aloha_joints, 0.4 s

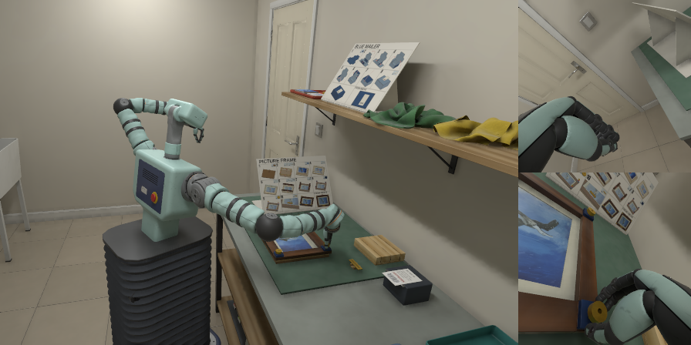R joints 11 84 -5 82 125 -66 -23, 467 -529 898, 0 0 -100, 87 49 0, 27, tips 12 20 105, 20 60 105, 5 58 105. L joints 36 140 -18 120 139 -53 36, 410 361 1156, 1 0 -100, -100 3 -1, 0, tips 12 -36 104, 20 -41 105, 6 -43 105. Torso joints 220. Base. Camera -618 -1248 1635, 65 69 -33, 74 -67 5
[0.625, 2.443, -0.312, 2.100, 2.421, -0.924, 0.620, 0.00, 0.012, -0.036, 0.104, 0.020, -0.041, 0.105, 0.006, -0.043, 0.105, 0.190, 1.462, -0.080, 1.434, 2.190, -1.158, -0.409, 0.33, 0.012, 0.020, 0.105, 0.020, 0.060, 0.105, 0.005, 0.058, 0.105, 0.220, 0.000, 0.000, 0.000]

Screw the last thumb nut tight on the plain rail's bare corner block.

[0.628, 2.444, -0.314, 2.101, 2.421, -0.924, 0.620, 0.00, 0.012, -0.039, 0.103, 0.019, -0.040, 0.105, 0.006, -0.041, 0.104, 0.683, 1.265, -0.278, 0.939, 2.581, -2.060, -0.933, 0.33, 0.012, 0.020, 0.105, 0.020, 0.059, 0.105, 0.005, 0.059, 0.105, 0.220, 0.000, 0.000, 0.000]
